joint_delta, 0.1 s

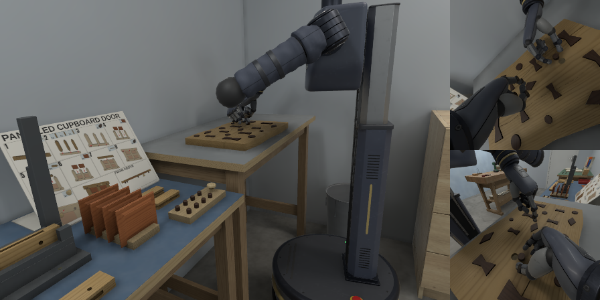R joints 81 43 -112 80 144 -72 -61, 415 -176 886, -62 2 -79, 2 100 1, 18, tips 15 24 124, 15 70 125, 7 43 74, -10 40 66, -21 40 59. L joints 60 18 -86 126 33 -100 82, 363 -25 912, -12 6 -99, -96 26 13, 0, tips 33 -78 95, 29 -110 121, 5 -40 64, -10 -37 59, -22 -37 54. Torso joints 724. Base. Camera 92 1173 1133, 30 -91 -27, -95 -30 -5

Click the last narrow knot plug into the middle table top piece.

R493491502480511480501499t500501500i500499500m499500500l499500499 L490499492491486515499500t500500500i500500500m500500501r500500500l500500500 B500500500
